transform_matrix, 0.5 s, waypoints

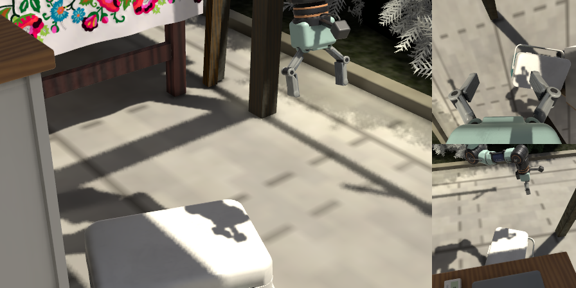R 234 311 695, 6 29 -95, 98 -21 -1, 96. Base. Camera 1118 1077 1277, -55 -66 -52, -77 63 1
matrix: 0.201 0.978 0.057 0.234 0.933 -0.209 0.295 0.311 0.300 -0.006 -0.954 0.695; gripper: 0.096
base: 0.000 0.000 0.000

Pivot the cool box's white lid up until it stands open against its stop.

matrix: 0.201 0.978 0.057 0.237 0.933 -0.209 0.295 0.303 0.300 -0.006 -0.954 0.570
